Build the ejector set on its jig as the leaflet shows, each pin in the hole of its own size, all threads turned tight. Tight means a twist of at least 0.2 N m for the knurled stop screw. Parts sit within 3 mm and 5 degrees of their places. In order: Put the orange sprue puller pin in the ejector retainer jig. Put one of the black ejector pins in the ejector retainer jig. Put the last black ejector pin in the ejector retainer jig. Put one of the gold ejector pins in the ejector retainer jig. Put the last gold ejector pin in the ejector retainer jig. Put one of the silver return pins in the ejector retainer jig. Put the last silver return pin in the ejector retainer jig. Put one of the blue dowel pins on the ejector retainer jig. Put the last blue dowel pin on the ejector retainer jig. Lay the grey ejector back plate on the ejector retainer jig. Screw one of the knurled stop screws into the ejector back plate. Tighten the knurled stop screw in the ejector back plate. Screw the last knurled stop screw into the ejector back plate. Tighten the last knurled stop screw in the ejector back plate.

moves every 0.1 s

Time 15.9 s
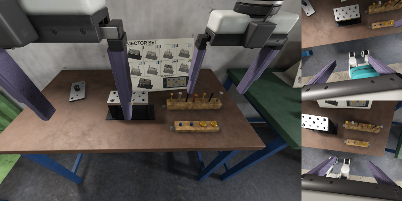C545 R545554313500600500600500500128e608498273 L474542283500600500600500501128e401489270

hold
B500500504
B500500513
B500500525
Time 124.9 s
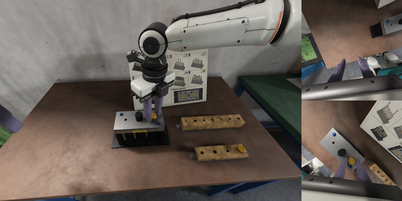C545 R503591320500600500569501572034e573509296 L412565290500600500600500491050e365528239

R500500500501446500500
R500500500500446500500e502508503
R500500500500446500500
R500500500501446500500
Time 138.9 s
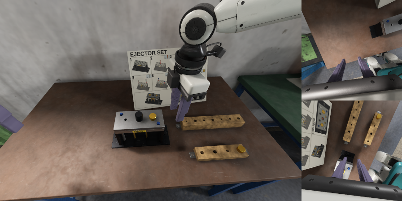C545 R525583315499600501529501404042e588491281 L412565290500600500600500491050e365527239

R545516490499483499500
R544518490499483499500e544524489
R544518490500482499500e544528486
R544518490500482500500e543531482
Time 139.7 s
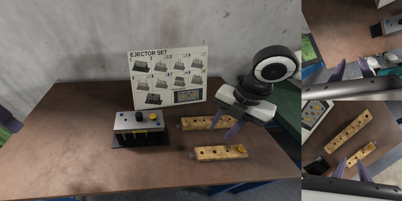C545 R565599306499600500575501434042e625515263 L412565290500600500600500491050e365528239

R544518491500482499500
R544519491500482499500
R540519491500484499500
R533519493500487499500
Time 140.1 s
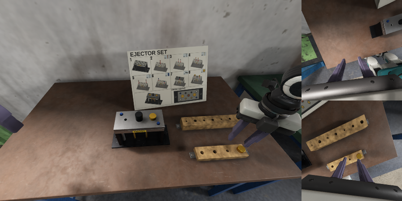C545 R582606302499600500588501453042e635528248 L412565290500600500600500491050e365528239

R524521495500490499500
R513524497500494499500
R505523499
R502517500e500507503
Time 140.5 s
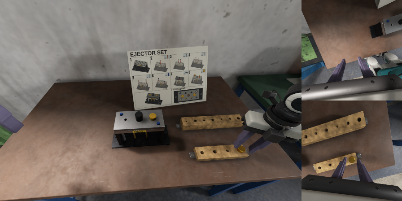C545 R591617300500600500594500465042e636532244 L412565290500600500600500491050e365528239

R500510500
hold
hold
R500500500
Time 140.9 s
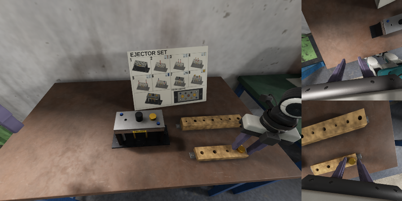C545 R591620300500600500594500465042e636534244 L412565290500600500600500491050e365528239

hold
hold
R500500500500500500474
hold
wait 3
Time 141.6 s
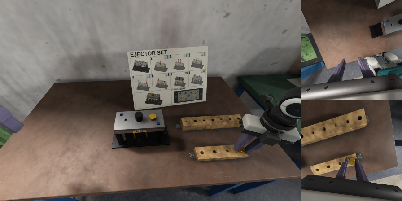C545 R591620300500600500594500465026e636534244 L412565290500600500600500491050e365528239

hold
R500498500
R500488500500496500500
R498476501500491500500
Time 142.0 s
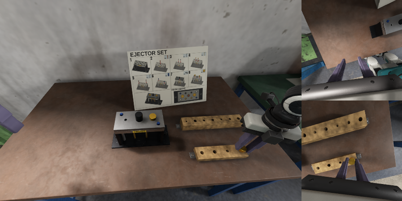C545 R591617300500600500595500469026e637533243 L412565290500600500600500491050e365528239

R489466502500487500500
R478460503499484500500
R468459505499482500500
R462461506499481500500e487477530
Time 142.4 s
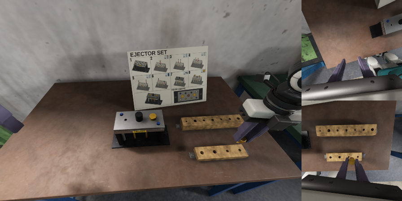C545 R580599302500600500600500493026e635529249 L412565290500600500600500491050e365528239

R460463506500481500500e483473531
R460463506500482500500e482474529
R459465506500482501500e478475529
R457469507500481501500e474475530
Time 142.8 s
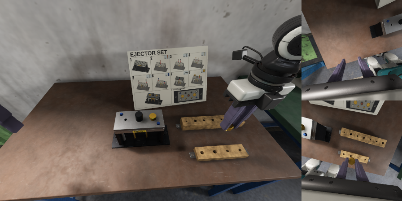C545 R562583305500600500598500522026e626517262 L412565290500600500600500491050e365527239

R454476507500481500500
R451483508500481500500
R448492508500481501500
R446498508500482501500e459489531
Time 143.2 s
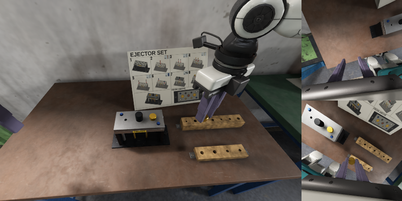C545 R543577308501600500589499547026e611509277 L412565290500600500600500491050e365528239

R446500509500482501500e456491529
R446500509500481501500e455495527
R446500509500481501500e454498524
R446500509501482501500e452500520
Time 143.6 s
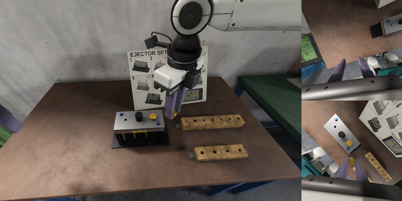C545 R515577312501600499569500572026e589506290 L412565290500600500600500491050e365527239

R446500509501482501500e451503517
R446500509501482501500e450504514
R446500509501482501500e449505510
R447500509501482501500e449507506
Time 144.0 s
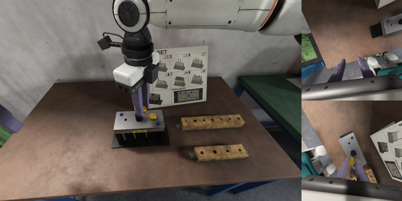C545 R491577315501600499546501589026e566507296 L412565290500600500600500491050e365527239

R454502508501484501500e455508503
R464506507501487501500e464509501
R478513506501492501500e479510501
R491518504
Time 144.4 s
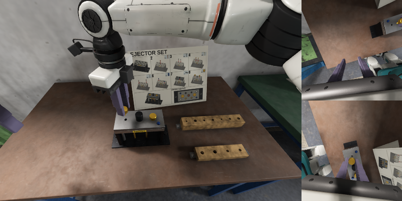C545 R478580317500600499531500595026e550511297 L412565290500600500600500491050e366527239

R498518502
R500514501
R501508501
hold
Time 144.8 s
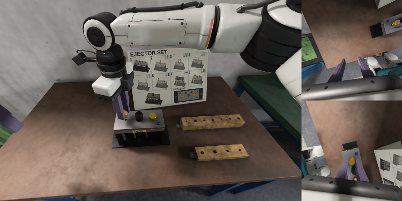C545 R477587318500600500531500595026e550515298 L412565290500600500600500491050e365527239

hold
R500499500
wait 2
R500505500
R500511500500499500500
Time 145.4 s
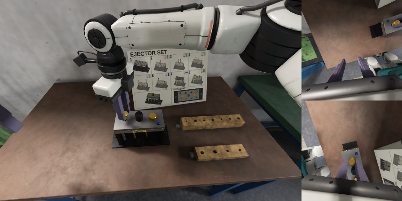C545 R477588318500600500531500595026e550515298 L412565290500600500600500491050e365527239

R500512500
R500509500
R500505500
hold
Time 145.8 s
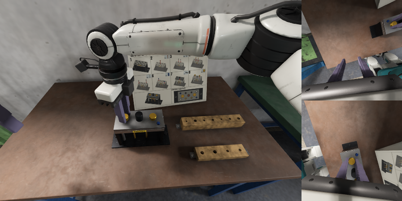C545 R477591318500600500530500595026e549517298 L412565290500600500600500491050e365527239

hold
R500500500500523500500e499494498
R500500500500546500500
R500500500500553500500
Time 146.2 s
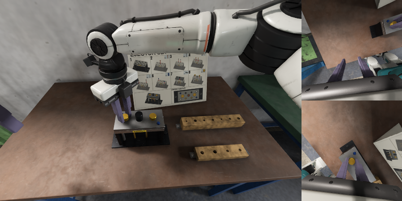C545 R477591318500600500568500573026e549515298 L412565290500600500600500491050e365527239

R500500500500553500500e497491497
R500500500500553500500
R501500500500553500500e497491497
R501500500500553500500
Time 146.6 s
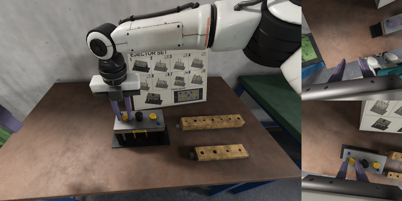C545 R477591318500600500600500500026e548512296 L412565290500600500600500491050e365528239

R501500500500553500500e496488495
R501500500500553500500
R501500500500553500500
R501500500500553500500e495489494
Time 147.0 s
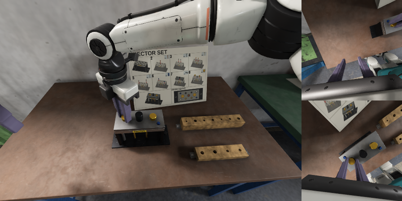C545 R477591318500600500569500428026e547507295 L412565290500600500600500491050e365527239

R501500500500554500500
R501500500500554500500
R501500500500549500500e494488493
R501500500500530500500
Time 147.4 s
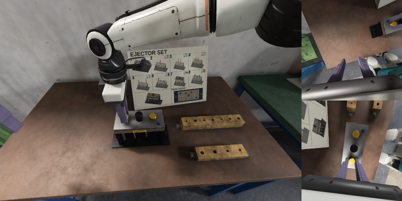C545 R477591318500600500502500400026e544502292 L412565290500600500600500491050e365528239

R501500500500511500500
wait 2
R501500500500499500510
R501500500500499500508
hold
